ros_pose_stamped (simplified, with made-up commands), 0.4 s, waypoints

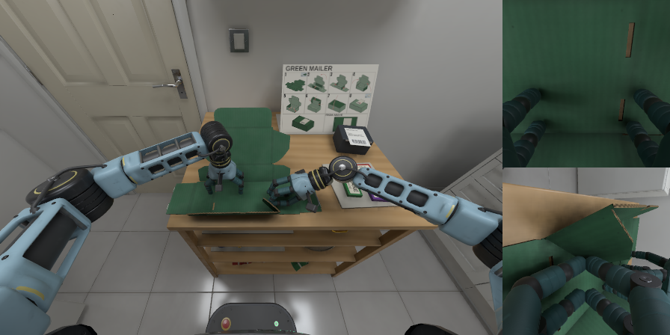R 435 -68 36, -1 82 -57, -1 57 82, 0, tips 19 -7 130, 19 6 130, -19 5 130, -19 -8 130. L 489 87 17, 5 0 -100, 0 100 0, 88, tips 19 53 131, 19 -51 131, -19 -50 132, -19 50 132. Base. Head 0 47. Camera 131 -1 503, 68 0 -73, 0 -100 0
right_pose: {position: {x: 0.4355, y: -0.0684, z: 0.0360}, orientation: {x: 0.005, y: -0.887, z: -0.463, w: 0.002}}
right_gripper: {position: 0.0000}
right_thumb: {thumb_x: 0.0187, thumb_y: -0.0068, thumb_z: 0.1303}
right_index: {index_x: 0.0186, index_y: 0.0062, index_z: 0.1301}
right_middle: {middle_x: -0.0186, middle_y: 0.0053, middle_z: 0.1304}
right_ring: {ring_x: -0.0186, ring_y: -0.0080, ring_z: 0.1303}
left_pose: {position: {x: 0.4892, y: 0.0869, z: 0.0168}, orientation: {x: 0.000, y: 1.000, z: 0.000, w: 0.023}}
left_gripper: {position: 0.0879}
left_thumb: {thumb_x: 0.0188, thumb_y: 0.0529, thumb_z: 0.1309}
left_index: {index_x: 0.0186, index_y: -0.0512, index_z: 0.1308}
left_middle: {middle_x: -0.0186, middle_y: -0.0502, middle_z: 0.1317}
left_ring: {ring_x: -0.0186, ring_y: 0.0502, ring_z: 0.1319}
base: {forward: 0.0000, left: 0.0000, turn_left: 0.000}
head: {pan: -0.001, tilt: 0.821}

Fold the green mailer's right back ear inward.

right_pose: {position: {x: 0.4738, y: -0.1378, z: 0.0413}, orientation: {x: 0.018, y: -0.886, z: -0.463, w: -0.022}}
right_thumb: {thumb_x: 0.0187, thumb_y: -0.0043, thumb_z: 0.1291}
right_index: {index_x: 0.0186, index_y: 0.0032, index_z: 0.1291}
right_middle: {middle_x: -0.0186, middle_y: 0.0021, middle_z: 0.1291}
right_ring: {ring_x: -0.0186, ring_y: -0.0045, ring_z: 0.1288}
left_pose: {position: {x: 0.4889, y: 0.0875, z: 0.0069}, orientation: {x: 0.001, y: 1.000, z: 0.000, w: 0.028}}
left_gripper: {position: 0.0857}
left_thumb: {thumb_x: 0.0189, thumb_y: 0.0509, thumb_z: 0.1315}
left_index: {index_x: 0.0186, index_y: -0.0501, index_z: 0.1316}
left_middle: {middle_x: -0.0186, middle_y: -0.0501, middle_z: 0.1315}
left_ring: {ring_x: -0.0186, ring_y: 0.0500, ring_z: 0.1318}
head: {pan: 0.001, tilt: 0.820}
